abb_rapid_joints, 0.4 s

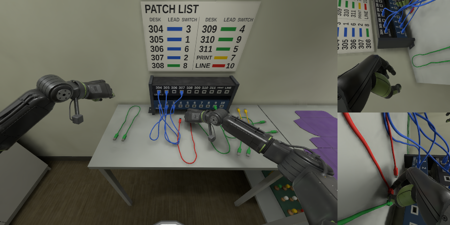R joints 56 35 -66 79 67 -32 -64, 648 -130 813, 71 -8 -70, 10 99 0, 3, tips 15 34 125, 16 60 126, 6 44 74, -10 40 66, -21 39 59. L joints 61 60 -47 104 62 -56 -39, 593 299 1006, 63 32 -71, -46 89 -1, 15, tips 15 -26 124, 15 -68 125, 7 -43 74, -10 -40 66, -22 -39 59. Torso joints 373. Base. Head 0 42. Camera 107 1 1349, 75 0 -67, 0 -100 0
T_ROB_R: MoveAbsJ [55.8,35.2,-65.8,78.5,66.9,-31.6,-64.5], vmax, fine, tool0;
T_ROB_R: g_MoveTo 3.0;
T_ROB_R: Set_thumb [14.9,34.0,124.8];
T_ROB_R: Set_index [15.6,60.3,126.1];
T_ROB_R: Set_middle [5.8,43.5,73.9];
T_ROB_R: Set_ring [-10.1,40.0,65.9];
T_ROB_R: Set_little [-21.2,39.0,59.3];
T_ROB_L: MoveAbsJ [60.6,59.6,-46.7,104.3,62.1,-56.4,-38.7], vmax, fine, tool0;
T_ROB_L: g_MoveTo 15.2;
T_ROB_L: Set_thumb [14.9,-25.6,124.1];
T_ROB_L: Set_index [15.4,-68.2,125.1];
T_ROB_L: Set_middle [6.7,-43.4,73.8];
T_ROB_L: Set_ring [-9.7,-40.3,65.7];
T_ROB_L: Set_little [-21.5,-38.9,59.2];
Set_torso [373.1];
Set_base [0.0,0.0,0.0];
Set_head [0.0,41.6];

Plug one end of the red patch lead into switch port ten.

T_ROB_R: MoveAbsJ [55.8,35.2,-65.8,78.4,67.0,-31.6,-64.6], vmax, fine, tool0;
T_ROB_R: g_MoveTo 0.0;
T_ROB_R: Set_thumb [16.2,46.6,119.5];
T_ROB_R: Set_index [17.8,47.5,120.9];
T_ROB_R: Set_middle [5.8,43.5,70.9];
T_ROB_R: Set_ring [-10.1,40.0,62.9];
T_ROB_R: Set_little [-20.3,39.1,56.0];
T_ROB_L: g_MoveTo 14.9;
T_ROB_L: Set_thumb [15.1,-25.5,123.7];
T_ROB_L: Set_index [14.9,-67.6,124.9];
T_ROB_L: Set_middle [6.6,-43.6,73.3];
T_ROB_L: Set_ring [-9.7,-40.2,65.8];
T_ROB_L: Set_little [-21.0,-38.8,58.4];
